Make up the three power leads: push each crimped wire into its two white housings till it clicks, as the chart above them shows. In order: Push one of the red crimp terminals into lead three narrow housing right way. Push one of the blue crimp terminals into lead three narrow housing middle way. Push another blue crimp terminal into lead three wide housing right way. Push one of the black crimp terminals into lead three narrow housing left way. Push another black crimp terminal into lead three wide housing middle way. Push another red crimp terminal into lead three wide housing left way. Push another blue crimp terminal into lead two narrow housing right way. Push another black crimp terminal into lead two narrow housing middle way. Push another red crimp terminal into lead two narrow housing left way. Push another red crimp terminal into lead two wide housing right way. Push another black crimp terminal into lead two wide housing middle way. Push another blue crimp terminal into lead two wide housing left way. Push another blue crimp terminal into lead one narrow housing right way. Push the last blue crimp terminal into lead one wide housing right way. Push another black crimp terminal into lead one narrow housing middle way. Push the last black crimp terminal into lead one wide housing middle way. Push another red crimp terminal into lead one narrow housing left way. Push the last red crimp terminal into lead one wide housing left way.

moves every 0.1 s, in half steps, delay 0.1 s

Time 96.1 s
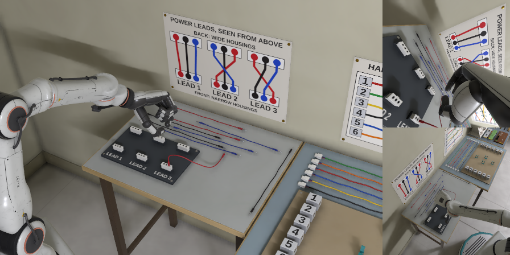C541 R465785581546585475549499587004t524548654i525586657m509561605r486557594l469555584e379685483

R521498531516498531500
R521500531518498529500
R522500534519500530500
R521504538520500533500
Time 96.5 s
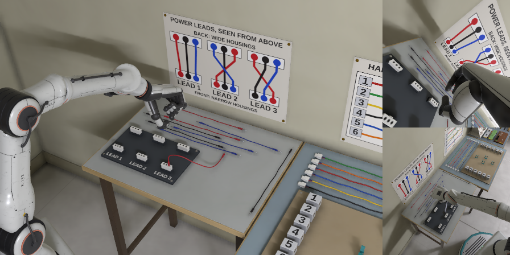C541 R468785589526596486548500588004t524548654i525586657m509561605r486557594l469555584e385687487

R524510545520500537500
R529516552520498540500
R532526559523498539500
R532536563522500537500
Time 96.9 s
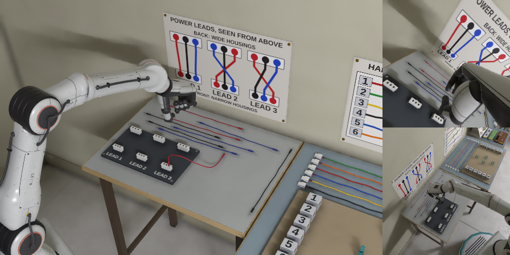C541 R472786601499600499548502588004t524548654i525586657m509561605r486557594l469555584e396693495

R525544555513500524500
R518546541507500509500
R508532521
hold
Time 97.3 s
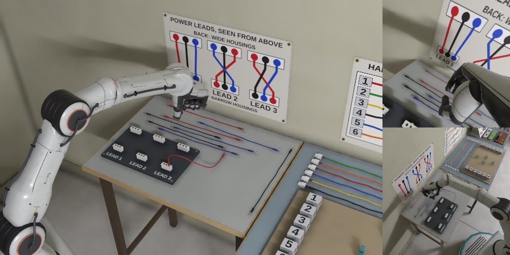C541 R477795614481598508546502589004t524548654i525586657m509561605r486557594l469555584e409704505

hold
hold
hold
hold
